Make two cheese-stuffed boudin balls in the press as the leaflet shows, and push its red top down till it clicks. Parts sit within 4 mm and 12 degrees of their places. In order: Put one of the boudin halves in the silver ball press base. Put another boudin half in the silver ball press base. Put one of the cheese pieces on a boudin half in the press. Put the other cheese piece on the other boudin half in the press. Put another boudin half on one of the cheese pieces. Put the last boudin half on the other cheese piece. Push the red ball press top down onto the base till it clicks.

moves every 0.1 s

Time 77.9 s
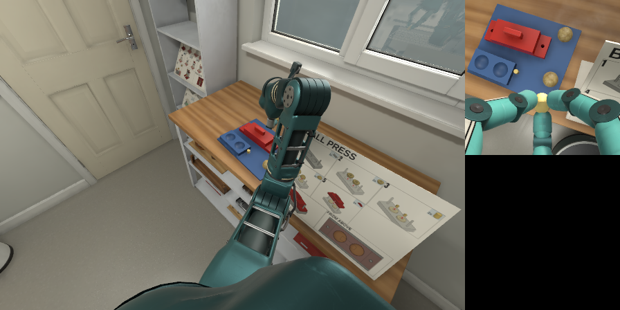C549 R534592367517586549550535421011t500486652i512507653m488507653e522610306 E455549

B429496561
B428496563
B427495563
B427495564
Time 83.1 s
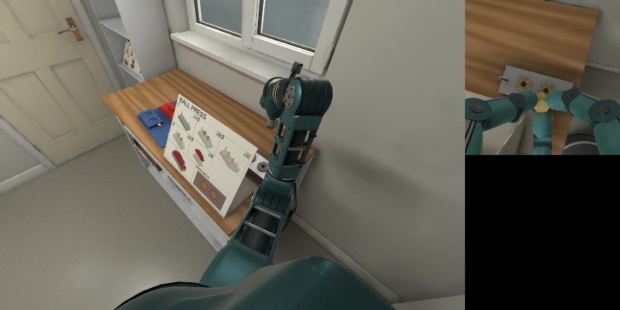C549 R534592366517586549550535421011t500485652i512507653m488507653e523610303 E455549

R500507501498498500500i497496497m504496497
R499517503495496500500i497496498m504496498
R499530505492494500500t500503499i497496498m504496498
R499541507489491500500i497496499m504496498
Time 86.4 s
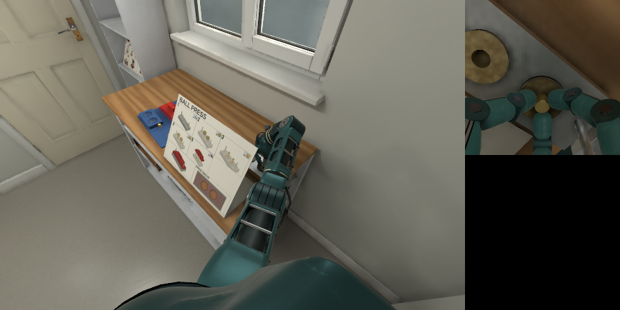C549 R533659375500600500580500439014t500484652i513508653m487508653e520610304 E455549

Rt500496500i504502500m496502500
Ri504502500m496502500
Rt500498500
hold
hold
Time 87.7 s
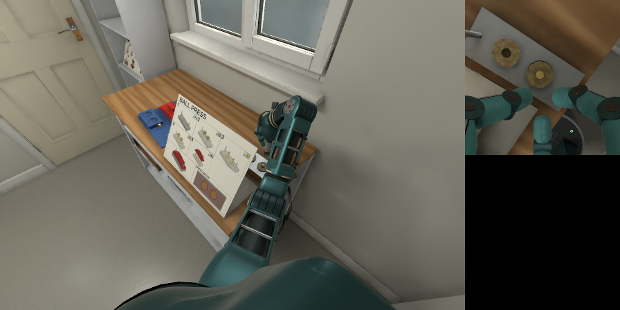C549 R533627373506598521572510432024t500480652i518510653m482510653e521614302 E455549

R499448490514511499500
R497448488513511500500
R494449486513511500500
R493451485513511500500
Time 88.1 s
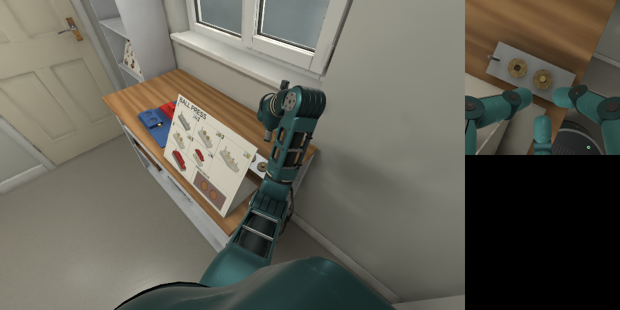C549 R532604368512591540560525424024t500480652i518510653m482510653e521613302 E455549

R492461487511509501500
R494473490507507501500
R497485494504504501500
R499494498
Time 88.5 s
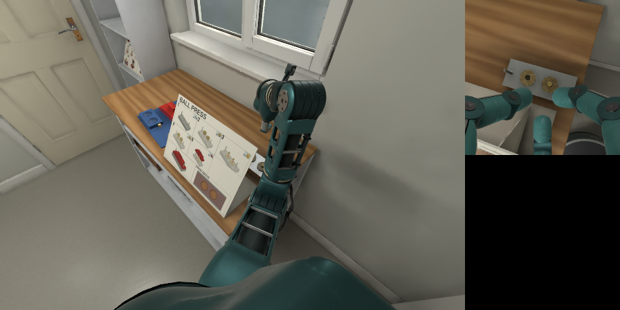C549 R530592364515586549552535422024t500480652i518510653m482510653e521611303 E455549

hold
hold
hold
B500500504
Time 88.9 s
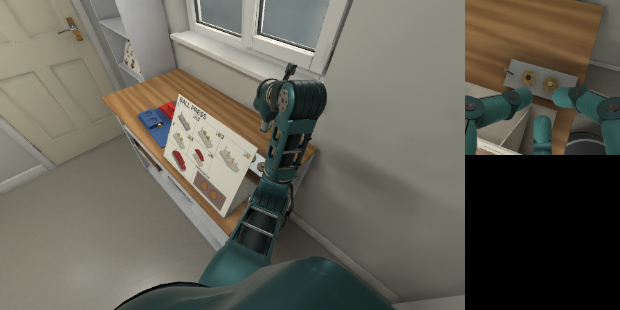C549 R530591364515586549552536422024t500480652i518510653m482510653e522611303 E455549

B500500513
B500500525
R498500500 B500500537
B500500547
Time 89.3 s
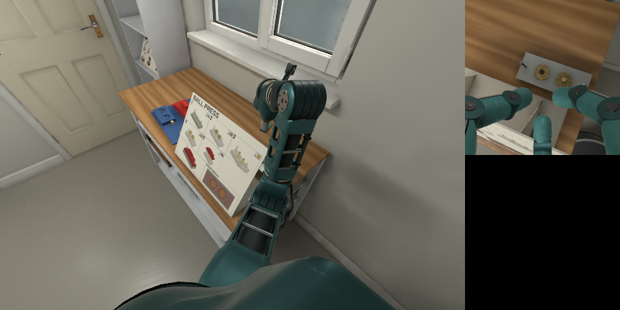C549 R529591364515586549552536422024t500480652i518510653m482510653e523611303 E455549

R498500500 B500500556
B500500564
B500500570
B500500574
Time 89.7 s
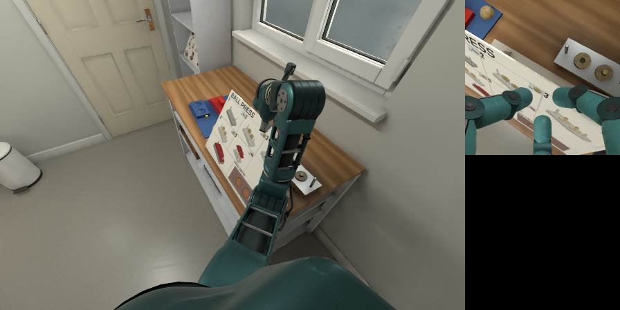C549 R529591364515586549552536422024t500480652i518510653m482510653e523611303 E455549

R499500500 B500500576
B500500576
B501500575
B501500573
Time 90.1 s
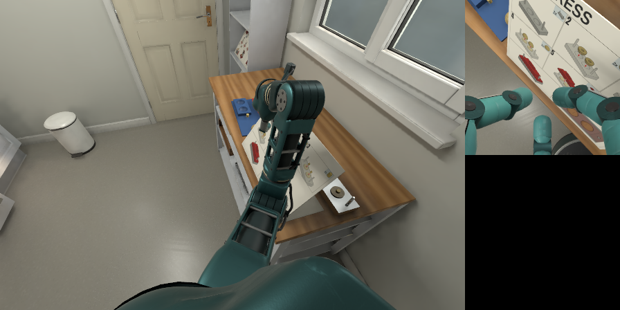C549 R529591364515586549552536422024t500480652i518510653m482510653e523611303 E455549

B500500568
B500500560
R501499499 B500500551
B500500542
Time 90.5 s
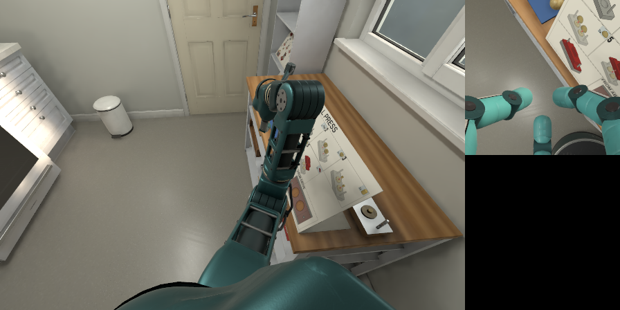C549 R529591364515586549552536422024t500480652i518510653m482510653e522611303 E455549

R501500500 B500500532
B501500520
R501500500 B501500509
R502500500 B502500500
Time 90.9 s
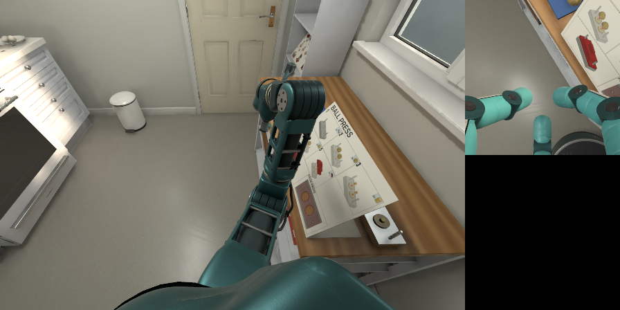C549 R529591364515586549552536422024t500480652i518510653m482510653e521611303 E455549

B506500494
B513500489
B518500486
R497501502 B523499483
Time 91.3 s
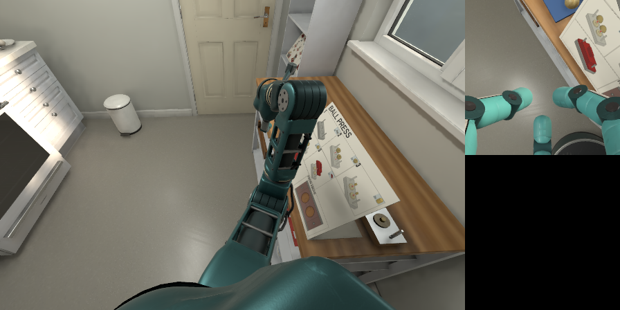C549 R530591364515586549552536422024t500480652i518510653m482510653e521611304 E455549

B528499480
R500500500 B533499478
B538499474
B542499469
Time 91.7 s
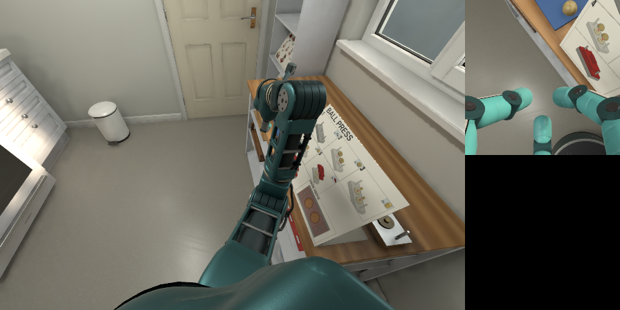C549 R530591364515586549552536422024t500480652i518510653m482510653e522611302 E455549

R500501501 B547499466
B551498463
B554498459
B558498457
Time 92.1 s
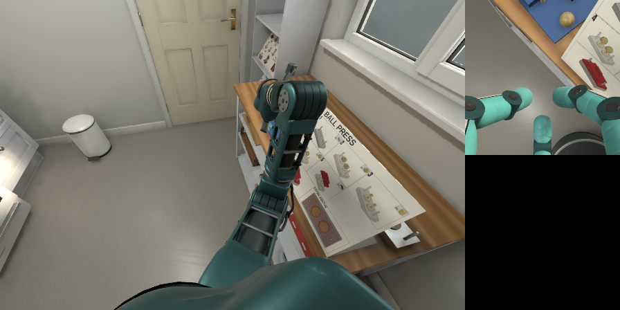C549 R530591364515586549552536422024t500480652i518510653m482510653e523611301 E455549

B561497454
B564497451
B566497451
R500500501 B568497450
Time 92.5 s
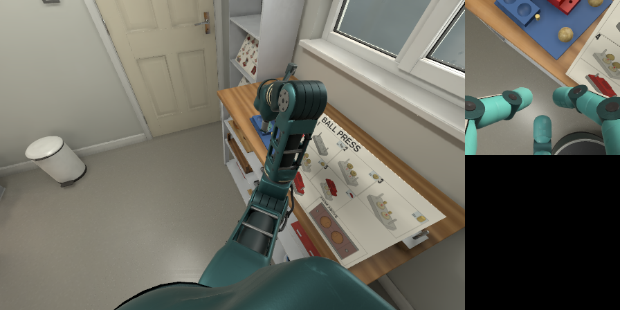C549 R530591364515586549552536422024t500480652i518510653m482510653e523611301 E455549

B570496448
B571496447
B573496447
B574496446
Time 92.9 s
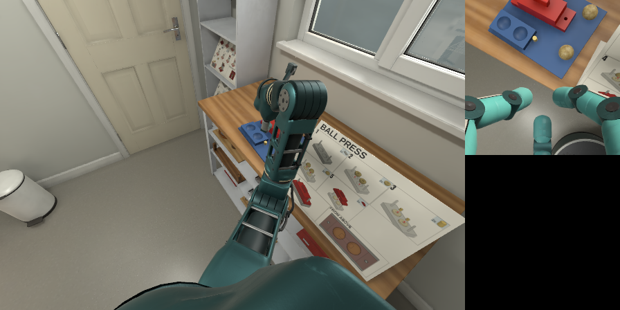C549 R530591364515586549552536422024t500480652i518510653m482510653e523611301 E455549

B573496446
B573496446
B572496447
B571496448
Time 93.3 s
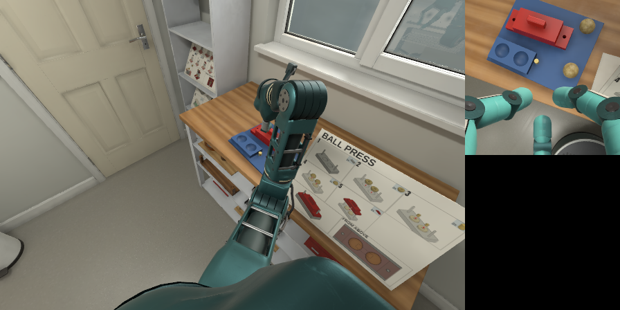C549 R530591364515586549552536422024t500480652i518510653m482510653e523611301 E455549

B570496449
B569496450
B566497451
B564497454
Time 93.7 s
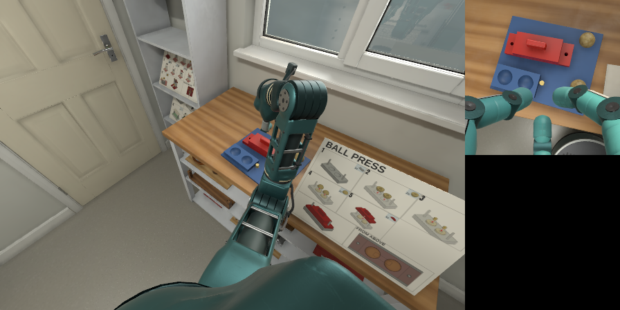C549 R530591364515586549552536422024t500480652i518510653m482510653e522611303 E455549

B560497456
B557497458
B554498462
B550498465
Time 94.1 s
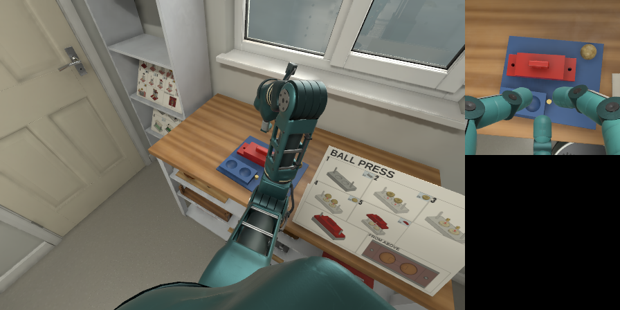C549 R530591364515586549552536422024t500480652i518510653m482510653e522611303 E455549

B546498467
B542498470
B537499475
B533499479
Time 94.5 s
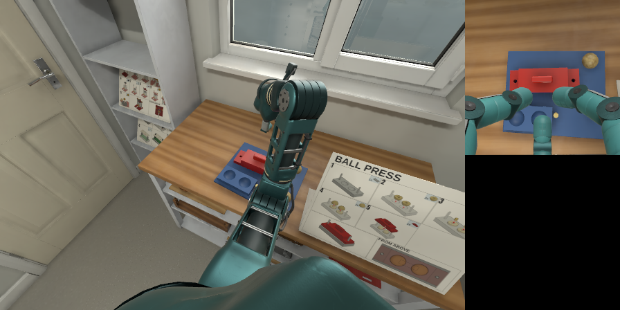C549 R530591364515586549552536422024t500480652i518510653m482510653e522611302 E455549

B528499482
R499500499 B523499486
B517500491
B512500494
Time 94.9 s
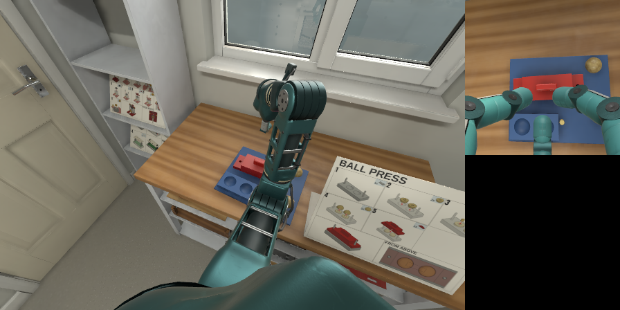C549 R530591363515586549552536422024t500480652i518510653m482510653e522611302 E455549

R501499499 B507500495
hold
hold
R501509496499502502500t500499500 B500500500
